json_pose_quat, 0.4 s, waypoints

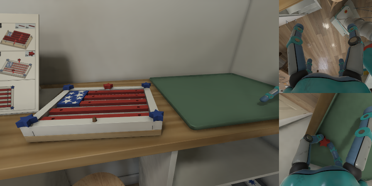R 121 -630 18, -3 3 -100, 74 -67 -4, 19, tips 0 -16 123, 96 0 109, 0 17 124, -96 0 109. L 332 248 203, 0 0 -100, 0 -100 0, 126, tips 0 73 123, 73 0 123, 0 -73 123, -73 0 123. Base. Head -38 24. Camera 149 -57 201, 72 -56 -41, -62 -79 0
{"right": {"position": [0.121, -0.630, 0.018], "rotation": [0.019, -0.913, -0.407, 0.011], "gripper": 0.019, "thumb": [0.000, -0.016, 0.123], "index": [0.096, 0.000, 0.109], "middle": [0.000, 0.017, 0.124], "ring": [-0.096, 0.000, 0.109]}, "left": {"position": [0.332, 0.248, 0.203], "rotation": [0.000, -1.000, 0.000, 0.001], "gripper": 0.126, "thumb": [0.000, 0.073, 0.123], "index": [0.073, 0.000, 0.123], "middle": [0.000, -0.073, 0.123], "ring": [-0.073, 0.000, 0.123]}, "base": [0.000, 0.000, 0.000], "head": [-0.663, 0.420]}

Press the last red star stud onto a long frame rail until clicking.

{"right": {"position": [0.121, -0.630, 0.017], "rotation": [0.017, -0.913, -0.407, 0.008], "gripper": 0.000, "thumb": [0.000, 0.004, 0.111], "index": [0.091, 0.000, 0.113], "middle": [0.000, -0.012, 0.105], "ring": [-0.091, 0.000, 0.113]}, "left": {"position": [0.332, 0.249, 0.203]}}
